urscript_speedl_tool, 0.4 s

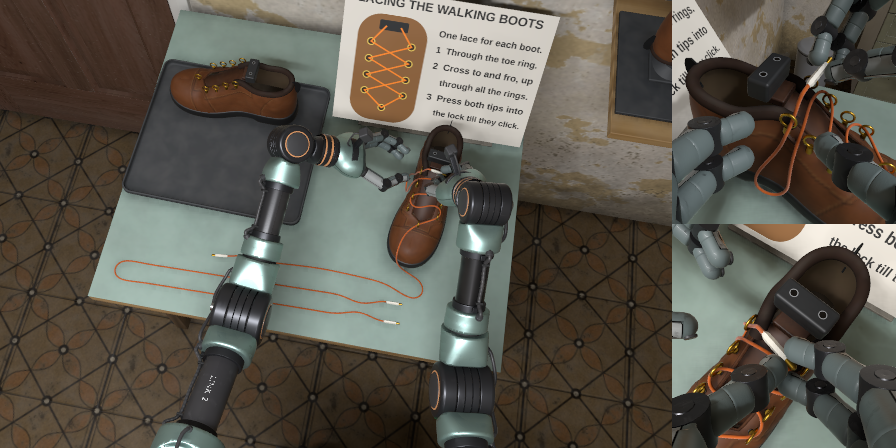R 218 1220 572, -12 81 57, 92 -13 38, 0, tips 0 -7 146, 12 8 148, -12 3 146. L 138 1235 607, 90 44 5, 7 -4 -100, 36, tips 0 27 145, 12 -26 147, -12 -26 147. Base. Camera 2144, 1 93 36, 100 -1 0

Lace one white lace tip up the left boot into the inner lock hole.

speedl(in_tool([0.009, 0.006, -0.008, 0.76, 0.45, 0.52]), a=5) # right
rq_move(255) # right
set_thumb([0.000, 0.005, -0.002]) # right
set_index([0.000, 0.000, 0.000]) # right
set_middle([0.000, 0.000, 0.000]) # right
speedl(in_tool([0.069, 0.008, -0.010, -0.02, -0.31, 0.68]), a=5) # left
rq_move(182) # left
set_thumb([0.000, 0.000, 0.000]) # left
set_index([0.000, 0.000, 0.000]) # left
set_middle([0.000, 0.000, 0.000]) # left
set_base([0.000, 0.000, 0.000])
